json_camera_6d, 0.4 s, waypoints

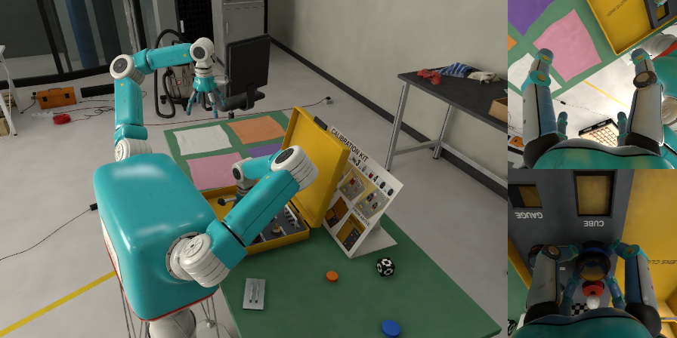R -25 180 1348, 1 83 56, 42 -51 75, 42, tips 0 -28 123, 29 0 123, 0 28 123, -27 0 123. L -173 -225 1402, 1 83 56, 52 47 -71, 126, tips 0 73 123, 73 0 123, 0 -73 123, -73 0 123. Base. Camera 952, -1 -83 -56
{"right": {"position": [-0.025, 0.180, 1.348], "rotation": [-0.910, -0.223, 0.350, 0.415, -0.514, 0.751], "gripper": 0.042, "thumb": [0.000, -0.028, 0.123], "index": [0.029, 0.000, 0.123], "middle": [0.000, 0.028, 0.123], "ring": [-0.027, 0.000, 0.123]}, "left": {"position": [-0.173, -0.225, 1.402], "rotation": [0.856, -0.292, 0.426, 0.517, 0.474, -0.713], "gripper": 0.126, "thumb": [0.000, 0.073, 0.123], "index": [0.073, 0.000, 0.123], "middle": [0.000, -0.073, 0.123], "ring": [-0.073, 0.000, 0.123]}, "base": [0.000, 0.000, 0.000]}

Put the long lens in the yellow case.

{"right": {"position": [-0.025, 0.183, 1.351], "rotation": [-0.910, -0.223, 0.350, 0.415, -0.514, 0.751], "gripper": 0.027, "thumb": [0.000, -0.015, 0.118], "index": [0.011, 0.000, 0.116], "middle": [0.003, 0.011, 0.117], "ring": [-0.012, 0.000, 0.116]}, "left": {"position": [-0.173, -0.225, 1.401], "rotation": [0.856, -0.293, 0.426, 0.517, 0.474, -0.713], "gripper": 0.126, "thumb": [0.000, 0.073, 0.123], "index": [0.073, 0.000, 0.123], "middle": [0.000, -0.073, 0.123], "ring": [-0.073, 0.000, 0.123]}, "base": [0.000, 0.000, 0.000]}
